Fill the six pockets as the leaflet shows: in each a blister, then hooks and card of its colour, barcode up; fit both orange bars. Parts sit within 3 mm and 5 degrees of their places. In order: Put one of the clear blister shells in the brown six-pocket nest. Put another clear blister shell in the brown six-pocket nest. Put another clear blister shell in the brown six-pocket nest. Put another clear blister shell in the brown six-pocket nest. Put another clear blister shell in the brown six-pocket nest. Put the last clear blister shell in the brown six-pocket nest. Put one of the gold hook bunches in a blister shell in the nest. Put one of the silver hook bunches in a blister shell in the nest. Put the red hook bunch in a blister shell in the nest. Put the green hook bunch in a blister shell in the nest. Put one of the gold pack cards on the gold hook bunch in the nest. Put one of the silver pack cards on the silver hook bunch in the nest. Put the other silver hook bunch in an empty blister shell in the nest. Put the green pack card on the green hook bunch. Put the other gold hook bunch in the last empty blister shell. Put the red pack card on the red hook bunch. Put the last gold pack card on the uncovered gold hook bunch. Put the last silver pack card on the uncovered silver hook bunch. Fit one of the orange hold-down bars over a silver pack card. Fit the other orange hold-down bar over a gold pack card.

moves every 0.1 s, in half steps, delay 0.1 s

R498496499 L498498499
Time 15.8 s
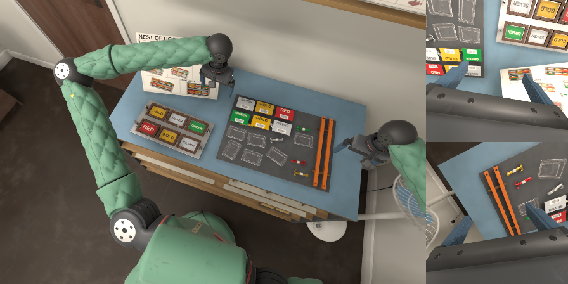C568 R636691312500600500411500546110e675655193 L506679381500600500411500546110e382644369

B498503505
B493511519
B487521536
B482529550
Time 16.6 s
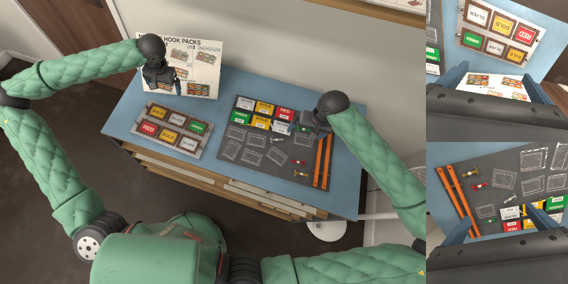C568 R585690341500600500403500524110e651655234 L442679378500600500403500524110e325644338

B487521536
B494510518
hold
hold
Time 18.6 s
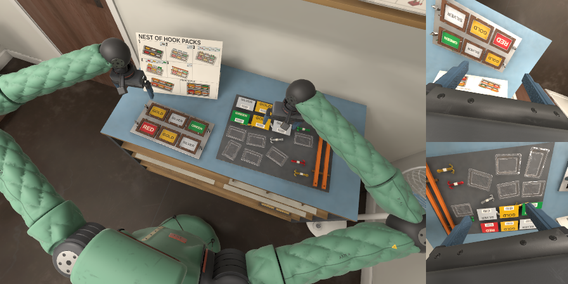C568 R571691347500600500402500517110e643655245 L426679375500600500401500517110e311644327

hold
hold
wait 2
R487504496500502500466 L487498491
R470516493500504500500 L474498484500498500500
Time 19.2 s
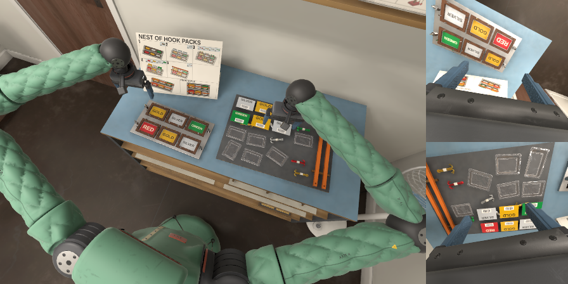C568 R571691347500600500402500518110e643655246 L426679375500600500401500517110e311645326

R444530488500508500500 L450498472500494500500
R423542485500512500500 L430498459500490500500
R408554482500516500500e482492549 L415498451500488500500
R405558481502518499500e480488553 L411496449500488500500
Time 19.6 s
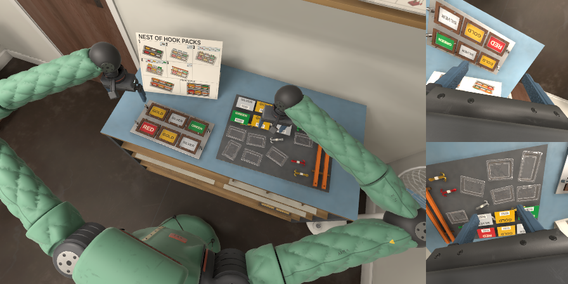C568 R561697345500600500403500523076e642655250 L417679369500600500401500513110e303647320

R407560480500518500500e478492558 L411496449500486500500
R412564482500518500500e476498564 L411498449500486500500
R422574484501518502500e475504562 L411500449500488500500
R429580484501518502500 L413496448500488500500
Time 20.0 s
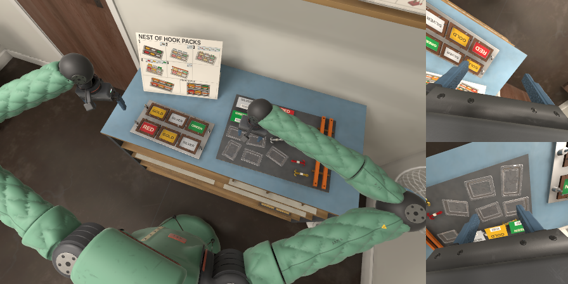C568 R541711341501600500407501536076e637653260 L398679358500600500400500503110e288655305

R444586486501516502500 L412496446498486501500
R461586489500514500500 L412498446498486501500
R481568494e489522535 L412498446498486501500
R494542496501504502500e492516520 L415496447500486500500
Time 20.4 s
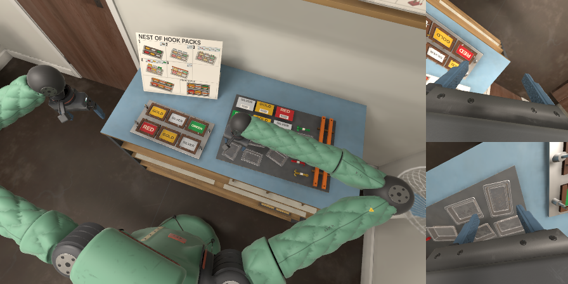C568 R528731338501600500412501548076e633658272 L376679346500600500400500492110e273669283

R499518498e497508508 L421494450500488500500
R501506497e496508509 L425496455498490501500
Re498502505 L445496467499494503500
L469498480
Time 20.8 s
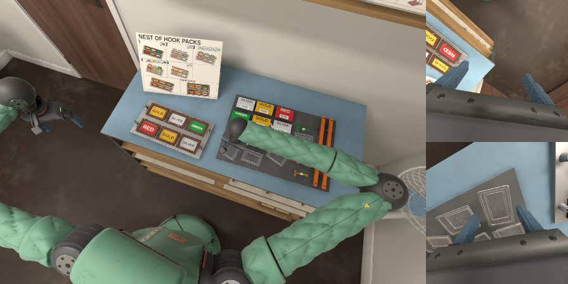C568 R527735338500600500413500549076e633658273 L361679337501600500401501485110e268677271

L487498488
L497496495500498500500
hold
L501496497500500500500
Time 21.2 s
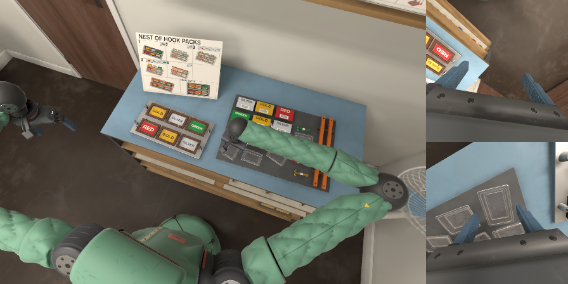C568 R527735339500600500413500549076e633658273 L357679334500600500402500483110e266680267

hold
hold
R503496496 L503496496
L504494496
hold
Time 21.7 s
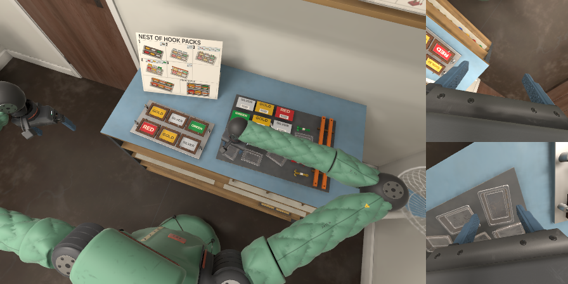C568 R527735338500600500413500549076e633658273 L357679334500600500401500483110e266680267

R501498497
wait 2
R502506499 L501496497
R502514499
R500522500
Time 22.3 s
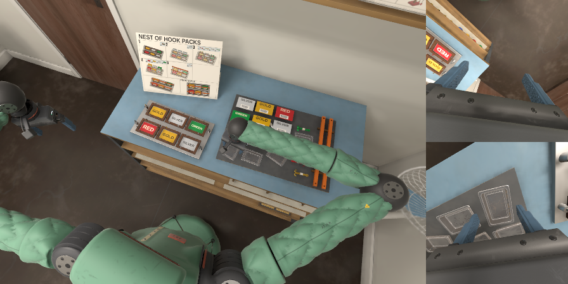C568 R527736338500600500413500549076e633659273 L357679334500600500401500483110e266680268

R500526500
R502524499
R502518499
R502510499
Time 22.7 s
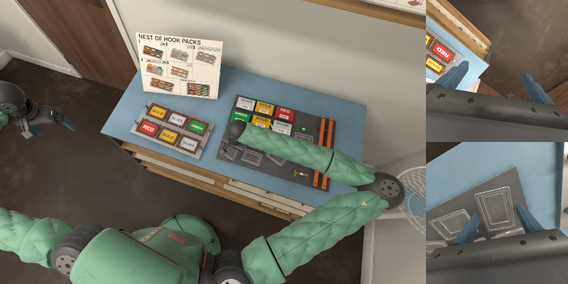C568 R527742339500600500413500549076e633662274 L357679334500600500401500483110e266680268

R501506497
hold
hold
R502498499500500500486
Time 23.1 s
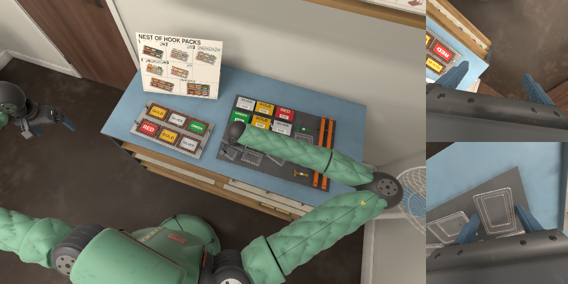C568 R527743339500600500413500549076e633662274 L357678334500600500401500483110e266680268

hold
R501498497
hold
hold
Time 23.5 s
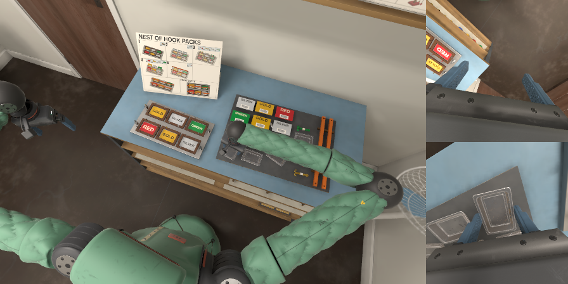C568 R527743339500600500413500549065e633662275 L357679334500600500401500483110e266680268

hold
R502484499
R500466500500498500500
R487440505500494500500e488470511
R471424514500488500500e475458526
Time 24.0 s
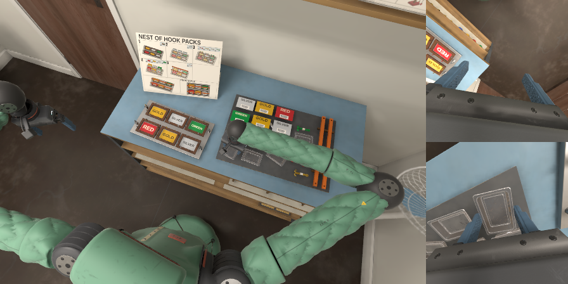C568 R527740339500600500412500548065e633661274 L357678334500600500401500483110e266680268

R444432531500472500500e456460556
R422454544500458500500e441470582
R409474551500450500500e428482597
R405488552500448500500e425490599
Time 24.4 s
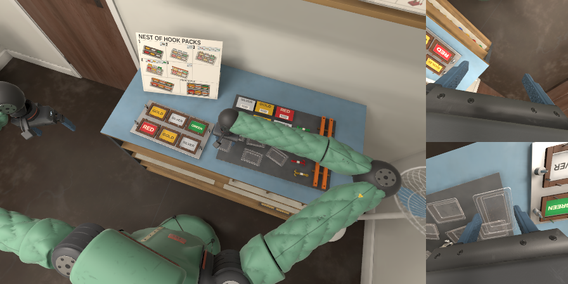C568 R513726347501600500403501526065e620651289 L357679334500600500401500483110e266680268

R407496552501450502500e422500593
R405496551501450502500e416502592
R403496552501450502500e415506588
R404498553501448502500e411512586
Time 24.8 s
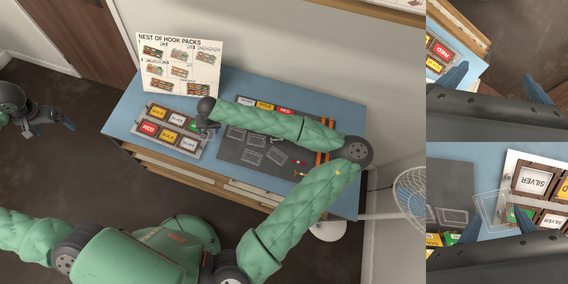C568 R496726356500600499400500493065e608651303 L357679334500600500401500483110e266680268

R406498552501450502500e412516578
R404498553501450502500e407514574
R406498552503450501500e405514569
R406498552503450501500e403520565
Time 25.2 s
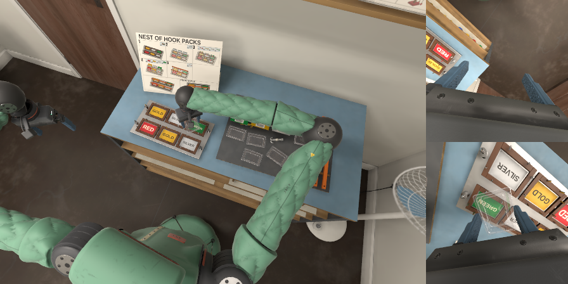C568 R472726369500600499412500453065e584652322 L357679334500600500401500483110e266680268

R405496551503450501500e401522561
R407496552500450500500e403524556
R406500552500450500500e395524553
R406504552501450502500e395528549
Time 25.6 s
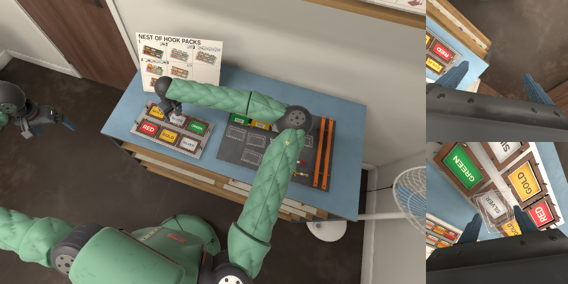C568 R453726379500600499432499426065e569655331 L357678334500600500401500483110e267680268

R409506551503456501500e398530543
R420512545503464501500e408534535
R446516530503480501500e429526525
R470518515
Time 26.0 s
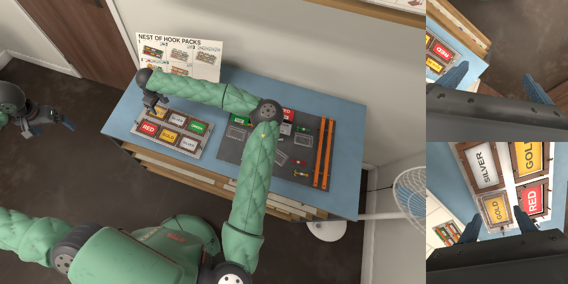C568 R432728391500600499462499408065e546661340 L357679334500600500401500483110e267679268

R491510505
hold
hold
R502496499
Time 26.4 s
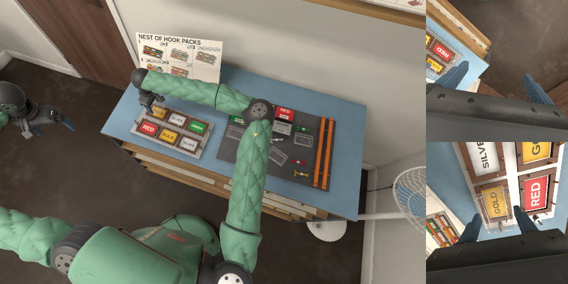C568 R429731392500600500462500407065e545662341 L357678334500600500401500483110e267679268

R502498499
R502504499
R503514501
R504524503
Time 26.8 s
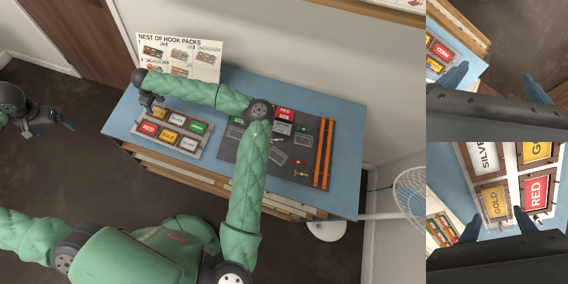C568 R429731393500600500462500407065e544662341 L357679334500600500401500483110e267679268

R503530501
R502530499
R502528499
R504520498
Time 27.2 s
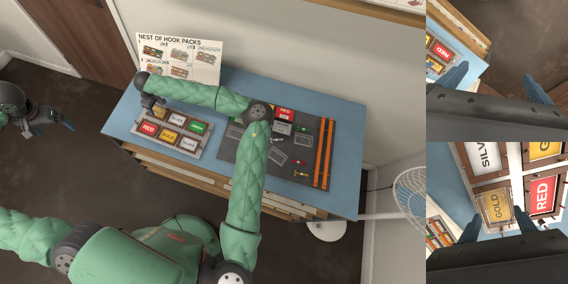C568 R430738393500600500462500407065e544666341 L357679334500600500401500483110e267679268

R503514496
R501508497
R501504497500500500510e488506504
R502500499500500500509
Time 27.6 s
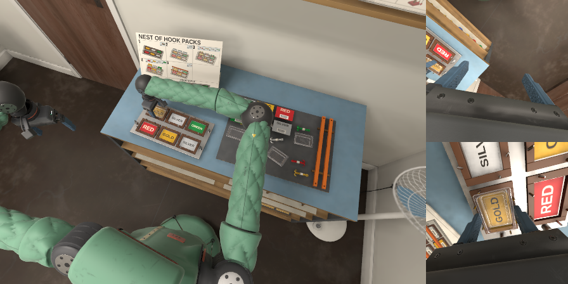C568 R430742393500600500462500407065e544668342 L357679334500600500401500483110e267679268

hold
hold
R501496497
hold
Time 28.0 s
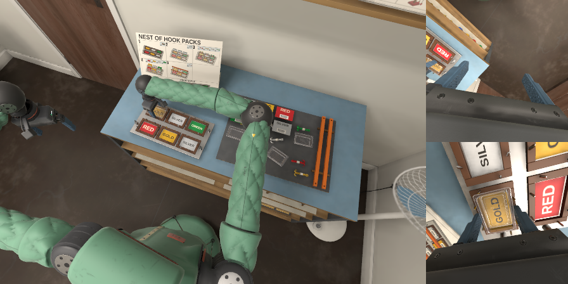C568 R430742393500600500462500407073e544668342 L357679334500600500401500483110e267679268

hold
hold
R501482497
R505464497
R519442493
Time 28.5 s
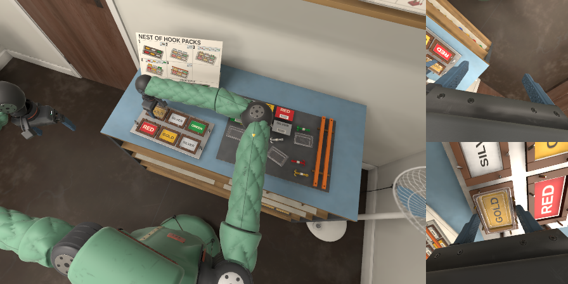C568 R430740393500600500462500407074e545666342 L357679334500600500401500483110e267679268

R537426485e527466486
R567436477e552466478
R590456470502500499503
R604478465
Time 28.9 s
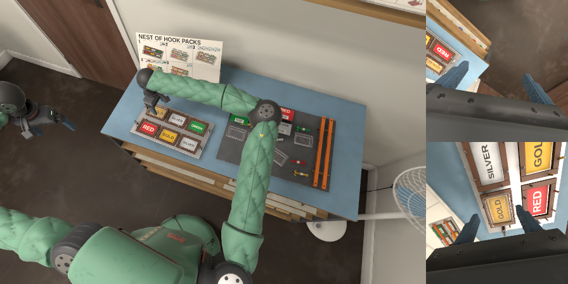C568 R440728390500600500462500408074e558659336 L357679334500600500401500483110e267680268

R605488464500498500500e590502465
R605496464e587504463
R604498465e585506459
R607498464e586510454
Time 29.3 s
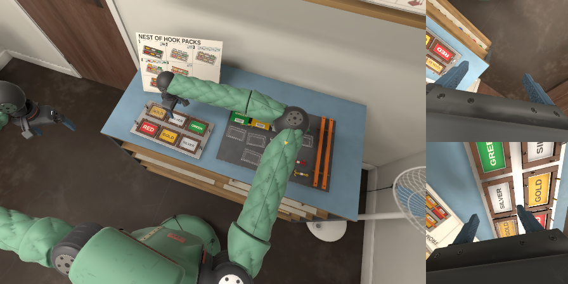C568 R460726384500600501463501407077e574658330 L357678334500600500401500483110e267679268

R605498464498498501500e583510451
R610498464e583512447
R605498464e579512444
R605498464499498498500e576512441
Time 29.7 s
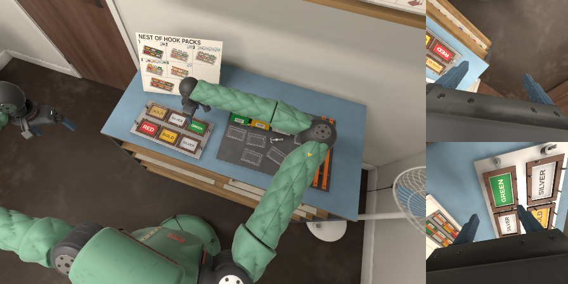C568 R483726377500600501464500407077e594659318 L357678334500600500401500483110e266680268

R605498464e572514439
R605496464e573510432
R605498464500498500500e569514429
R605502464e565518429
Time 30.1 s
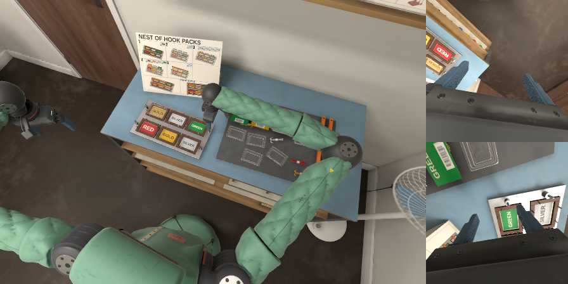C568 R505726370500600500465500406077e612661303 L357679334500600500401500483110e266680268

R604510465e562522428
R598522468e555526432
R582534472e543530444
R551536481
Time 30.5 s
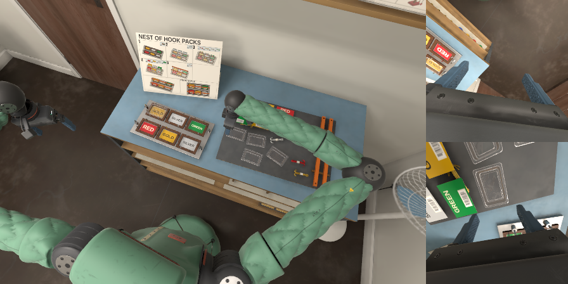C568 R527728363500600501465501406077e627665285 L357678334500600500401500483110e266680267

R525528492
R507516496
hold
R501498497
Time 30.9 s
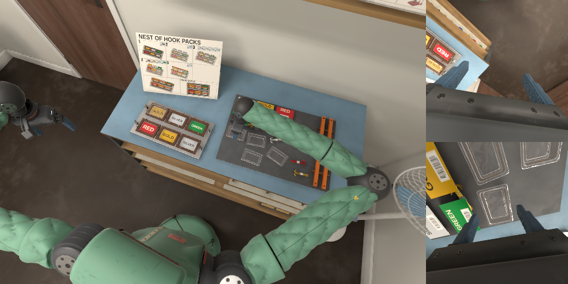C568 R534735361500600500465500406077e631669280 L357679334500600500401500483110e266680267

hold
hold
R502506499500498500500
R502516499
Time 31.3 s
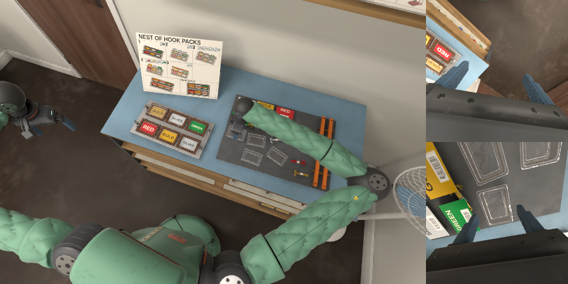C568 R534736361500600500466500406077e631669280 L357678334500600500401500483110e266680267

R502524499
R502526499
R502522499500498500500
R501518497
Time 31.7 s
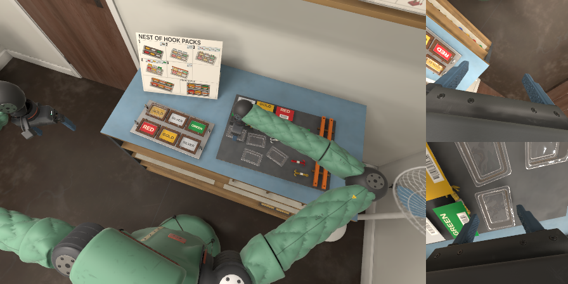C568 R534741361500600500466500406077e631671281 L357679334500600500401500483110e266680267

R501512497
R501506497
hold
hold
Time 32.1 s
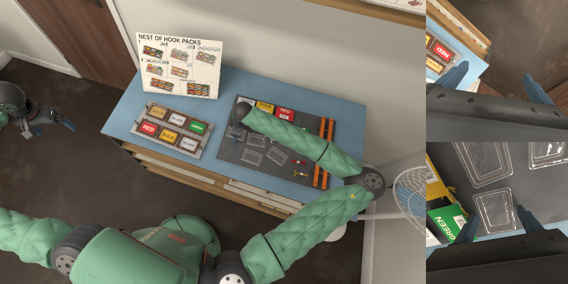C568 R534743361500600500467500406077e631673281 L357678334500600500401500483110e266680267

R502496499500500500485
hold
hold
hold
hold
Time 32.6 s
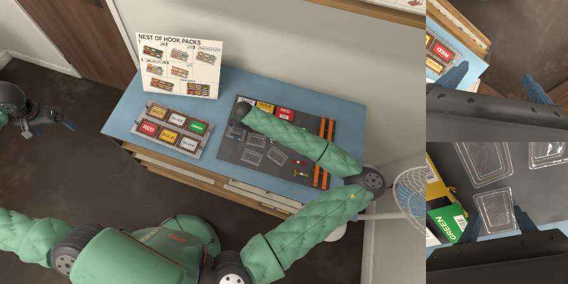C568 R534743361500600500467500406065e631673281 L357678334500600500401500483110e266680267

hold
R501486497e497492504
R499470498e494482505
R489444501
R474428506
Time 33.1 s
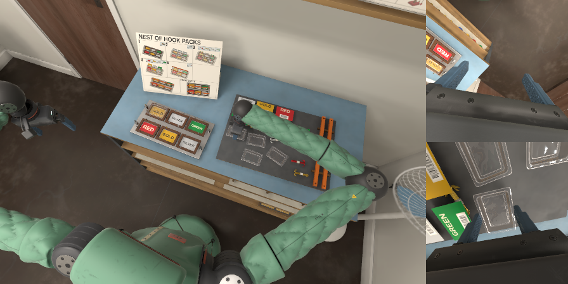C568 R533737361500600500467500406065e630669282 L357678334500600500401500483110e266680267

R448434513500502500500
R422452519e450472566
R409470524500502500500e440472575
R404484526e432484582
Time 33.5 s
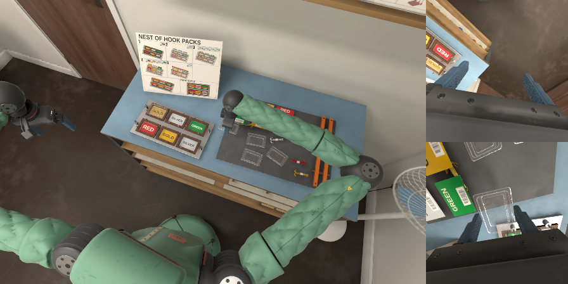C568 R521727365501600500466500406065e624664289 L357679334500600500401500483110e266680267

R401494526501502502500e429492581
R401496526501502502500e427492577
R401496526501504502500e424492575
R399498527
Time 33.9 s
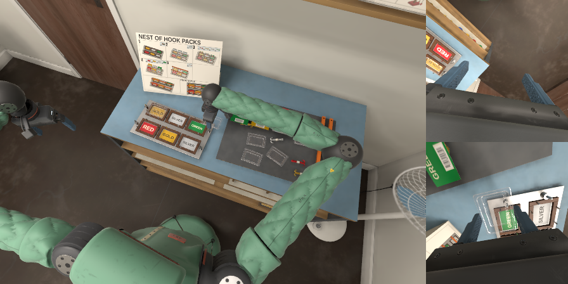C568 R497726371500600500464500407065e606659308 L357678334500600500401500483110e266680268

R401498526
R401498526503502501500e413498567
R401500526
R405502526500502500500
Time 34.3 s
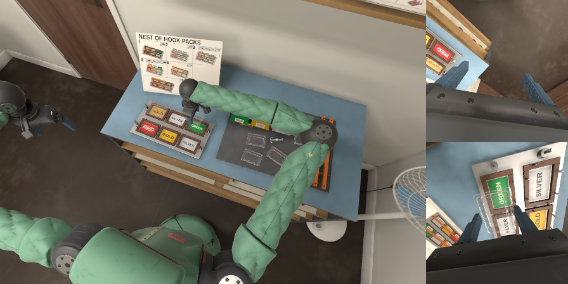C568 R478726377500600500463500407065e592659319 L357679334500600500401500483110e266680268

R407508525500502500500e410510557
R419512521e421512547
R445514515e447514532
R470516506e463514521
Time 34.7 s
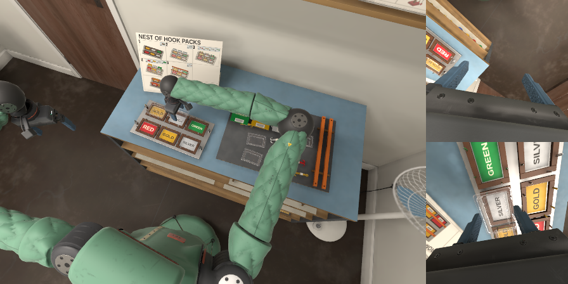C568 R459729382501600500462500408065e575659329 L357679334500600500401500483110e267680268

R489508501
hold
hold
hold
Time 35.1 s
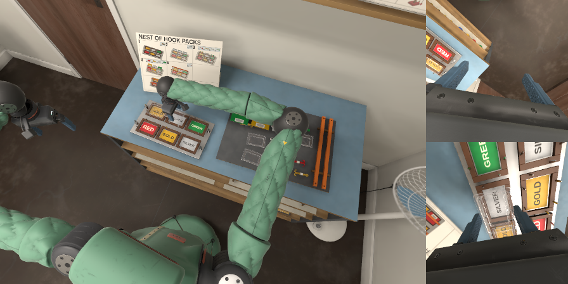C568 R456731382500600500462500408065e571660331 L357678334500600500401500483110e267680268

R501506497
R501516497
R504526498
R504530498
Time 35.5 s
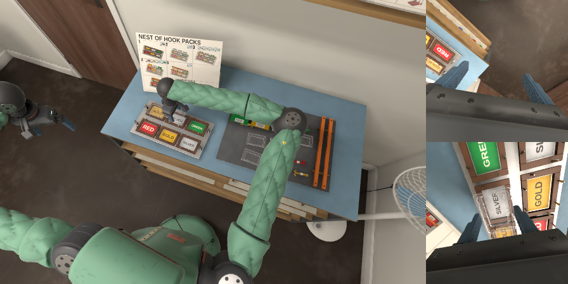C568 R456734382500600500462500408065e571662332 L357679334500600500401500483110e267680268

R501530497
R501526497
R501520497
R501514497
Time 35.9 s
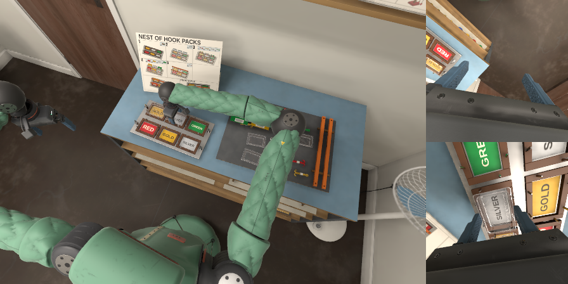C568 R456740382500600500462500408065e571665332 L357679334500600500401500483110e267680268

R501508497
R501504497500500500510
R502500499500500500509
R502498499
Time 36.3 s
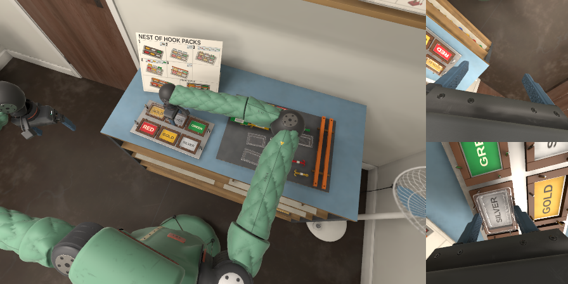C568 R456742382500600500462500408065e571667333 L357679334500600500401500483110e267680268

hold
hold
hold
R501482497e490492503
R503466496
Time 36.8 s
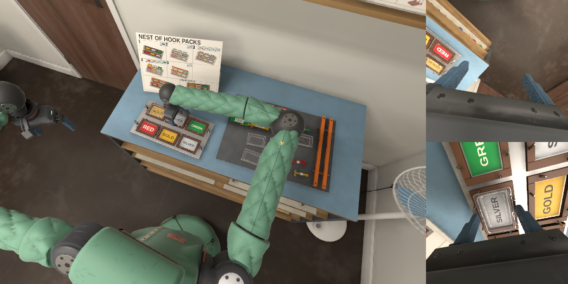C568 R456742382500600500462500408074e571667333 L357679334500600500401500483110e267680268

R516444492
R538430487501498502500
R566434480501496502500e553474467
R590456470500496500500e570484457
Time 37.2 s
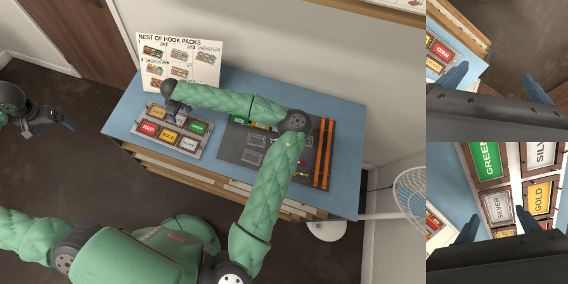C568 R462730381500600501463501407074e575661330 L357679334500600500401500483110e267680268

R602476466500494500500e578498451
R604490467498494501500e579508449
R604496467497494499500e577514448
R606496466499494498500e579510440
